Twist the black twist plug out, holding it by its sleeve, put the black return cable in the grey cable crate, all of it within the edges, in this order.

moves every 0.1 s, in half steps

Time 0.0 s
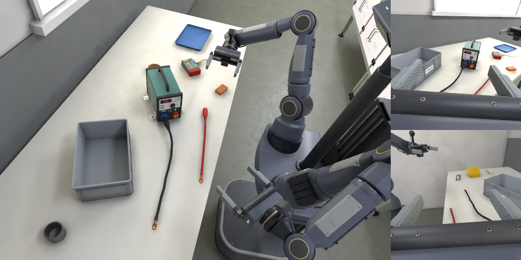C551 R545668464471507404404499529110e623623494 L545661338441508581581501559110e633614328

R502498500 L502500500500500500460
L492506515498502498460
L476516537493504495460
L457530563489508491500
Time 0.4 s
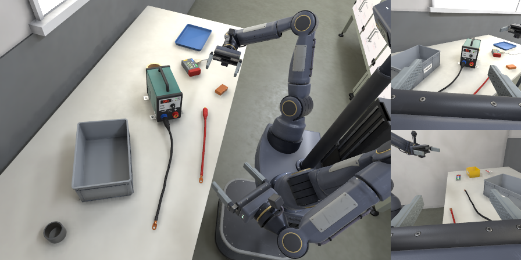C551 R545668464471507404404499529110e624623494 L542663343443511582582500557107e632614328

L441540585486510487500
L431546599482510486460
L431548601481512488460
L429550601479512488473
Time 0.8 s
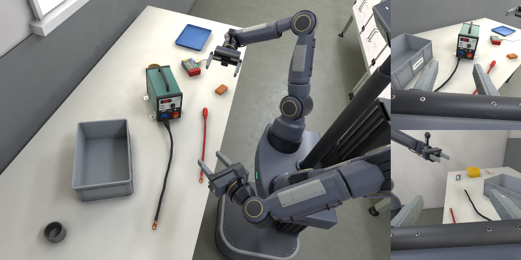C551 R545668464471507404404499529110e624623494 L527673363453527584587499549050e622614323

L427550599477514491500
L425550599473514493500
L425552599469514495500
L425552597466516498500
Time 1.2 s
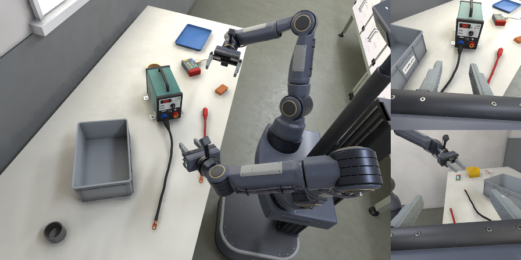C551 R545668464471507404404499529110e624623494 L512684383463545581592503540044e602617321

L422554595462516500500
L420560596458518505500
L424562593455518511500
L434562588454516519500
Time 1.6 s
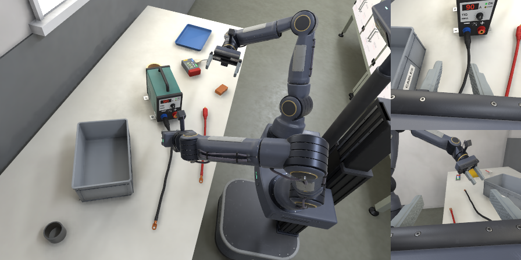C551 R545668464471507404404499529110e624623494 L498695400471564571595515526044e580622332

L443562585453512526500
L457564583456508533500
L473562582460504539500
L493558575469500544500
